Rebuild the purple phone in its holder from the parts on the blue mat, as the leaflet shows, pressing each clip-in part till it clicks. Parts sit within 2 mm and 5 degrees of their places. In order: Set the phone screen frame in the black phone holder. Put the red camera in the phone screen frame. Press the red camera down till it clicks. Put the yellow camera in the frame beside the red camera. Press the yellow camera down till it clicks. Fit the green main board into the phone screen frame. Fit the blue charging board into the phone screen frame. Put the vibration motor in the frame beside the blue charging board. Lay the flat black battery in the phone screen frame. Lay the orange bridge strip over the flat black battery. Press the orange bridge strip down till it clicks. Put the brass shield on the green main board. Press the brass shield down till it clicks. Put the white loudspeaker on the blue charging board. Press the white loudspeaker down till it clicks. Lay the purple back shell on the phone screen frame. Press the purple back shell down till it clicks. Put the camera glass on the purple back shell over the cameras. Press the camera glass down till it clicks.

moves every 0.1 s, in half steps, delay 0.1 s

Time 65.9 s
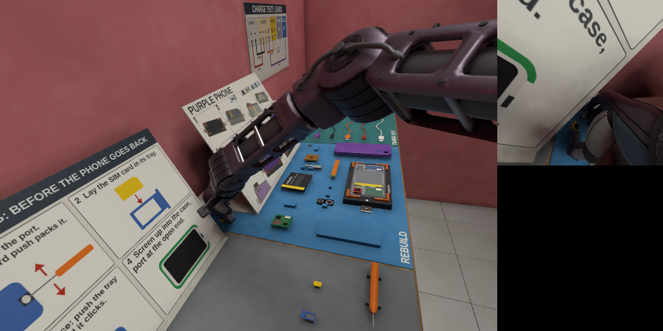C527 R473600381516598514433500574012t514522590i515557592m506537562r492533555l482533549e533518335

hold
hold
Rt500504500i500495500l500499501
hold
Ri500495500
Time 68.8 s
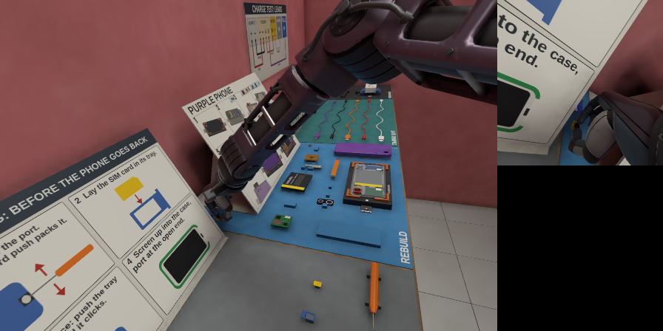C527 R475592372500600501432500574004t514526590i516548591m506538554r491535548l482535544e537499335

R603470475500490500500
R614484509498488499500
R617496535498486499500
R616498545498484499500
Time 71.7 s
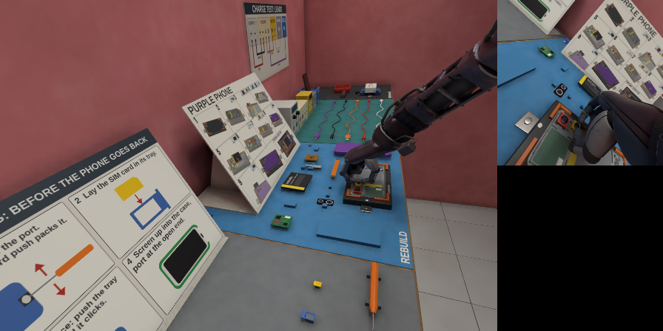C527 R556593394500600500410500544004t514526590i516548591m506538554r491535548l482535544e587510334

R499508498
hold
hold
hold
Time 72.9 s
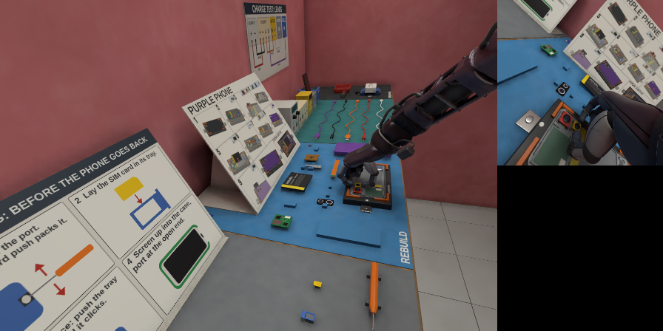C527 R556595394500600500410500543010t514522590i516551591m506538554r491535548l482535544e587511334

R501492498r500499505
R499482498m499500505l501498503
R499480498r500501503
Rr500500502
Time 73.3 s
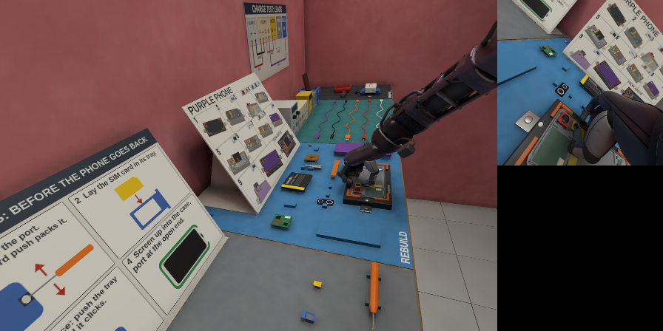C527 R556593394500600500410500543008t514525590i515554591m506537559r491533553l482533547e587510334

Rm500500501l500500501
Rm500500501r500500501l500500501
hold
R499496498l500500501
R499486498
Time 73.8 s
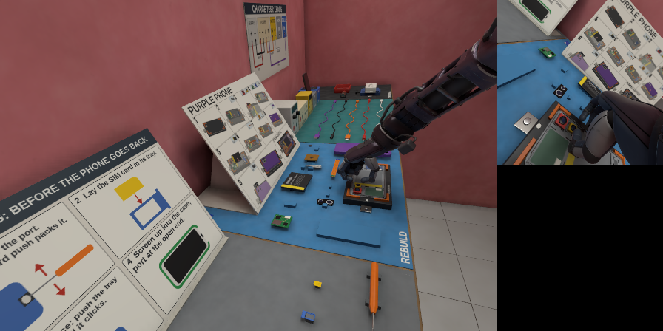C527 R556592394500600500410500543008t514525590i515554591m505537562r492534555l482532549e587509334

R499476498l500501501
R499474496
R499478496
R499486498
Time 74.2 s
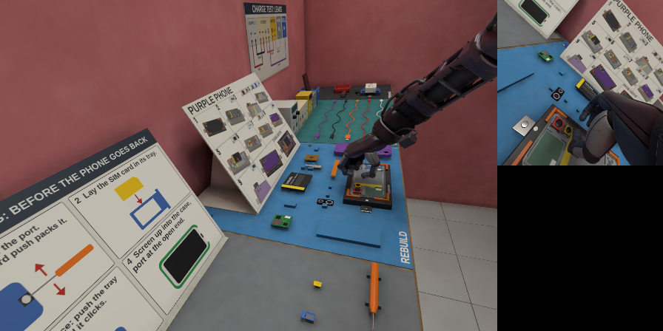C527 R556588394500600500410500543008t514525590i515554591m505537562r491534555l482533550e587505333

hold
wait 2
Rt503502501i500503502m500500501
Rt521512502i498518507m500502515r500500504l501500501
Rt536526496i501543505m498522538r499508529l500498511
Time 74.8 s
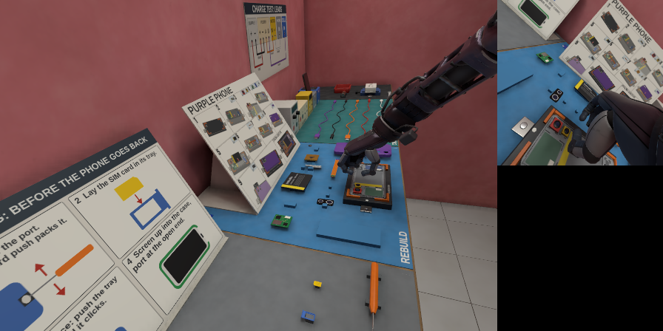C527 R556587394500600500410500543008t515525590i515555592m505537562r491534555l482533550e587504333

Rt537540484i503555493m498565538r495543545l494517533
Rt520546474i508546484m499589508r494579527l485552532
Rt499540473i508525485r495576502l482570508
Rt489526483i505510491r498549482l488554489
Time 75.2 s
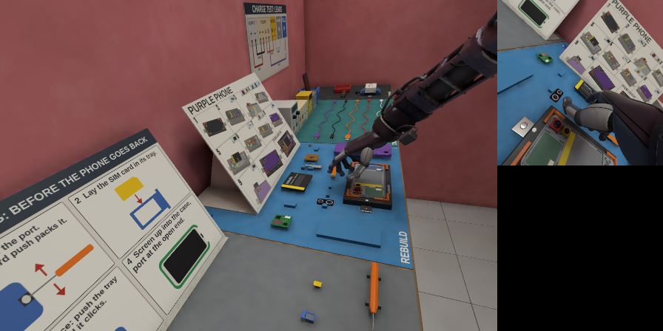C527 R556587394500600500410500543031t558569574i519614587m503610601r486589601l473563588e587505333

Rt492510494i501500500m500507494r500514490l497520489
Rt496496504i495481515m500482512r500498501l500504496
Rt495482510i492453525m500442516r501465516l502483510
Rt487470510i493432519m501416489r504429501l509450508
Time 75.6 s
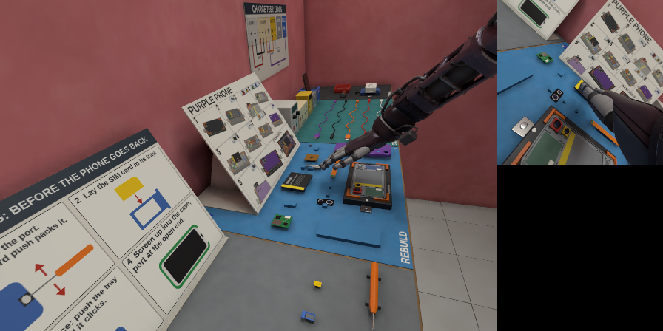C527 R556587394500600500410500543017t548583566i519609592m503617597r486614589l466599575e587505333

Rt477463502i498442507m502432464r506426470l515436484
Rt476468496i500467499m502466462r505452458l512452469
Rt483479497i501488498m501492480l508481470
Rt491489498m500498494l503497486
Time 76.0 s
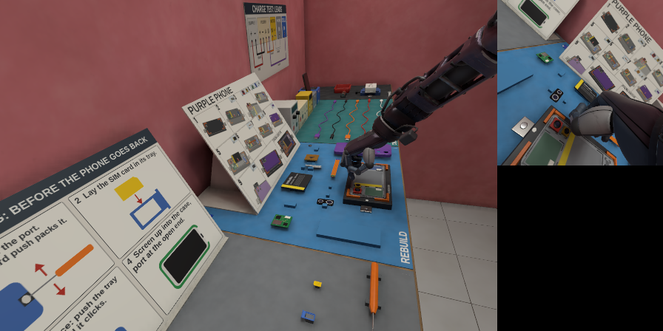C527 R556587394500600500410500543000t524544570i514546606m505537568r491534564l480533561e587505333

Rt497497499i500498500m500500496r500500495
R499500496t498498498i500497499r500500496l501500496
R500504494i500496499
R500506492m500500499l500501498
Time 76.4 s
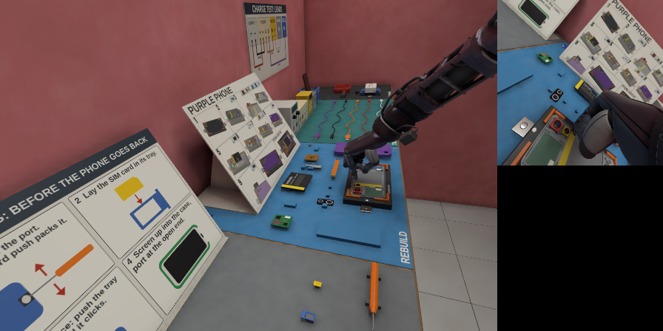C527 R556587394500600500410500543000t519538569i514543605m505537563r492534557l481532552e587505333

R500506494
R499506496
R499508498
R499510498
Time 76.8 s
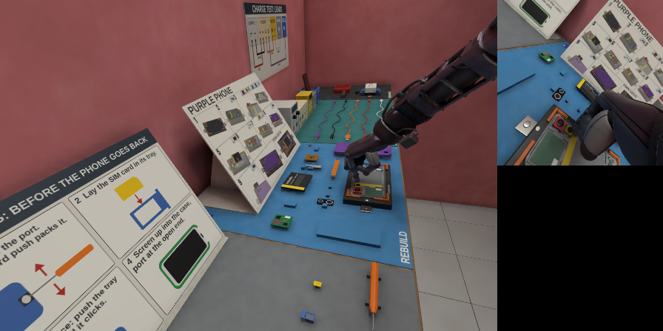C527 R557589394500600500410500543000t518537568i514540605m505537563r492533555l481533550e588505333

R499512498
R499514498
R499516496
R499518496
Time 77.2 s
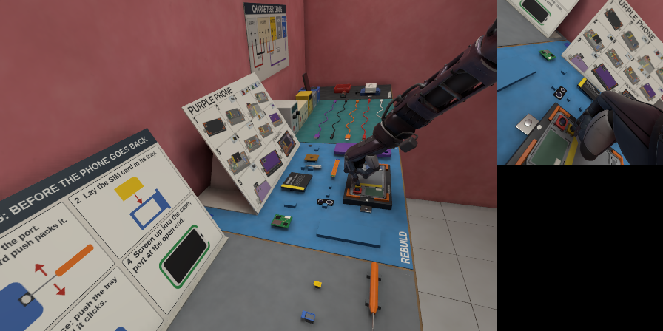C527 R556591394499600500410499544000t518537568i515539604m505537563r492533555l481533550e588507333

R501522496501498498500i500502501
R501524496
hold
R501516496
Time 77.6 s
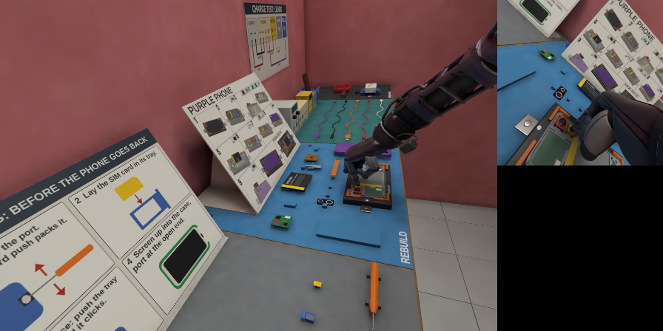C527 R556591394499600501410499543000t518537568i515538604m505537563r492533555l481533550e587509334

R501504496
R499488496i499503501
R499472496i499503501
R499468496i499503501
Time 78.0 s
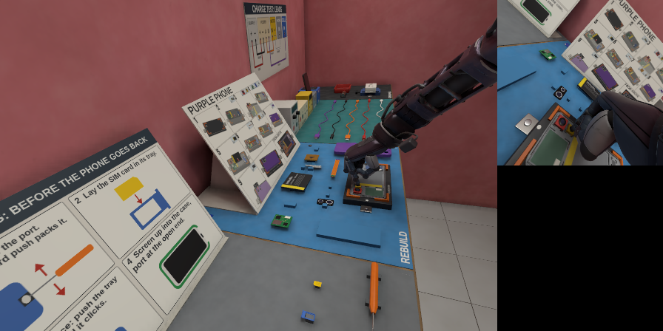C527 R556590394500600500410500543000t518537568i514540605m505537563r492533555l481533550e588505333

R499478496i500501500
Ri500499500
R499498498
hold
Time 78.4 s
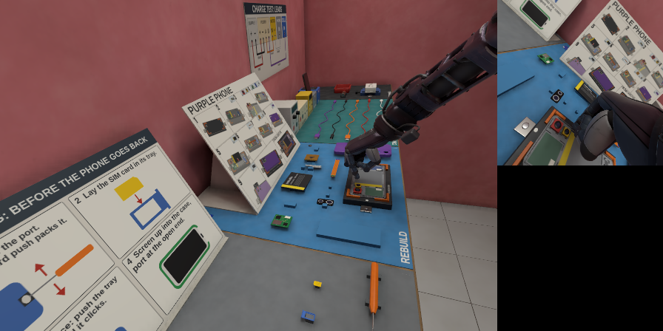C527 R557586394500600500410500543000t518537568i514541605m505537563r492533555l481533550e588503333

R499500496
R499504496
R501510496
R501514498498500499500
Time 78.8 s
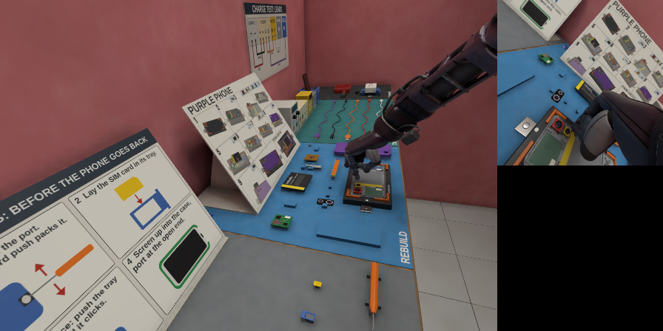C527 R557587393500600500410500543000t518537568i514541605m505537563r492533555l481533550e588504333

R501512498
R499510498
R497508495
R499512496
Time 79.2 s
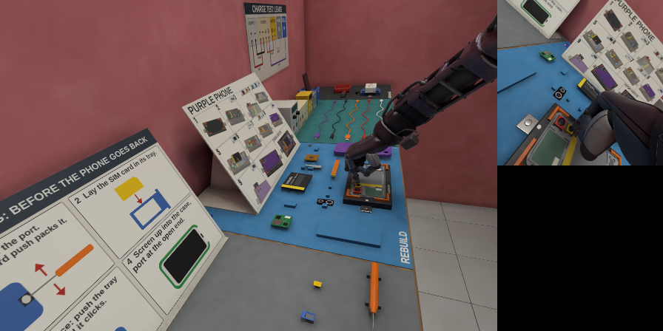C527 R557590393500600499410500543000t518537568i514541605m505537563r492533555l481533550e588506333

R499516498
R499518498
R501524498
R501528496
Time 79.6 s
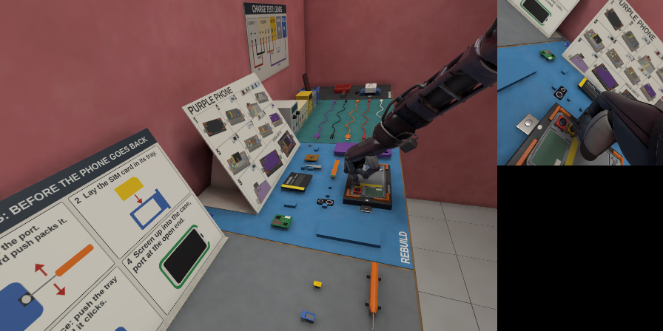C527 R556591394499600500410500543000t518537568i515539604m505537563r492533555l481533550e587508334

R501530496
hold
R504530495
Ri499504502
Ri499505502
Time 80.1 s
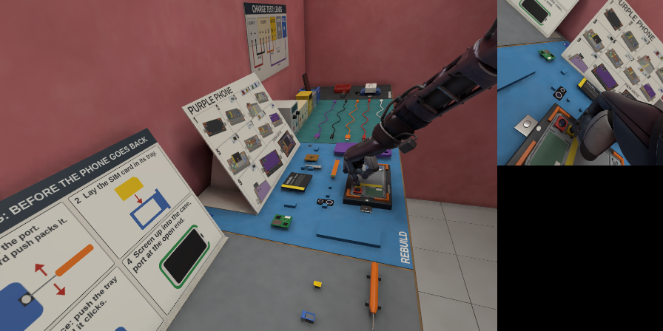C527 R556591394499600500410499543000t518537568i515537603m505537563r492533555l481533550e587509334

Ri499506502
R504520495i499505502
R504506495i499506502e512500495
R501490496i499506502e512490495
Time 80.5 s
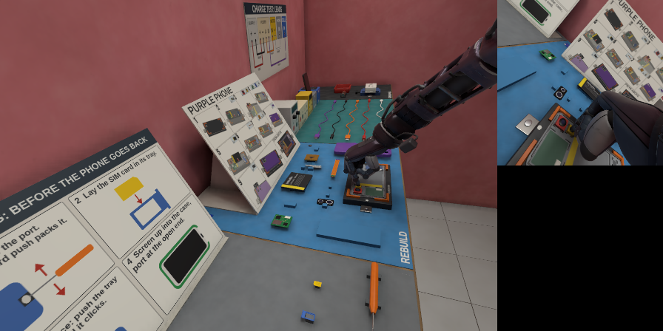C527 R556591394499600500410500543000t518537568i515539604m505537563r492533555l481533550e587509334

R501474496e505476495
R499468496
Ri500499500
Ri501497499
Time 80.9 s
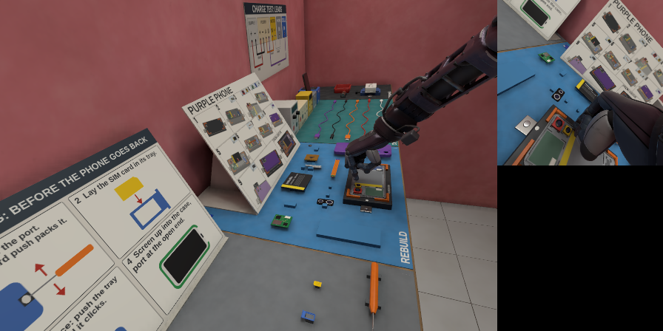C527 R557587393500600499410500543000t518537568i514544606m505537563r492533555l481533550e588504333

Ri501496499
hold
Ri500499500
Rt500500507i499507502
Rt498493524i497523503
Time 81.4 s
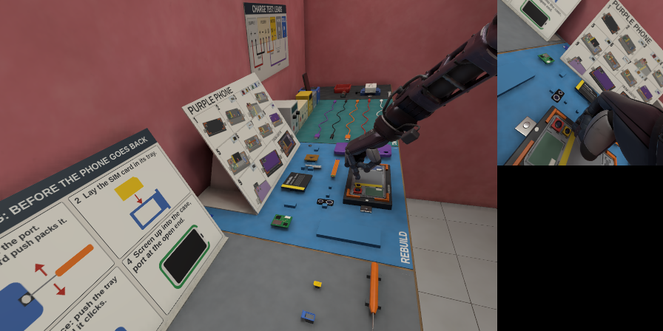C527 R557587393500600499410500543000t518537568i515541605m505537563r492533555l481533550e588504333

Rt496472535i498538501
Rt495457528i499540497l501500500
Rt497460514i500530496
Rt498475501
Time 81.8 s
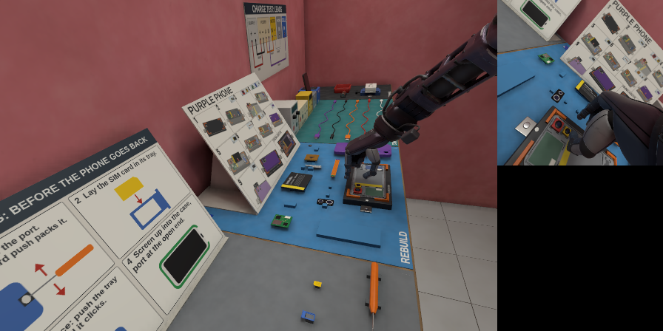C527 R557587393500600499410500543027t514515602i512572608m505537563r492533555l481533550e588504333

hold
hold
Rt500504501i500497501
R499500498t500508499i500495501
